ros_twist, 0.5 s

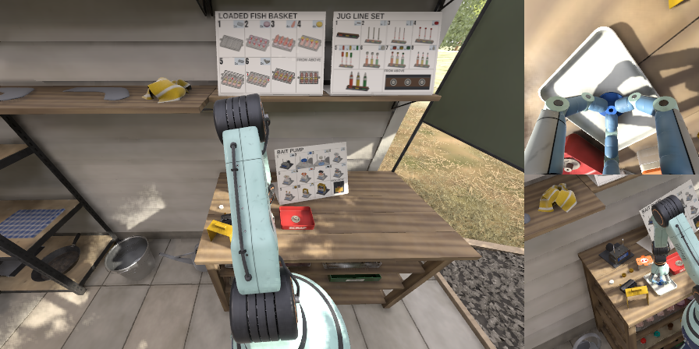R -25 -375 6, 0 0 -100, 35 -94 0, 12, tips 0 -15 132, 12 7 132, -11 6 132. Base. Head -90 38. Camera -26 123 718, 0 -79 -61, -100 0 0

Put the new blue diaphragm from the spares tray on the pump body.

twist: {linear: {x: 0.010, y: -0.033, z: 0.068}, angular: {x: 0.00, y: 0.00, z: -0.01}}
gripper: {position: 0.000}
thumb: {thumb_x: 0.000, thumb_y: 0.000, thumb_z: 0.000}
index: {index_x: 0.000, index_y: 0.000, index_z: 0.000}
middle: {middle_x: 0.000, middle_y: 0.000, middle_z: 0.000}
cmd_vel: {linear: {x: 0.000, y: 0.000}, angular: {z: 0.000}}
head: {pan: 0.00, tilt: 0.00}
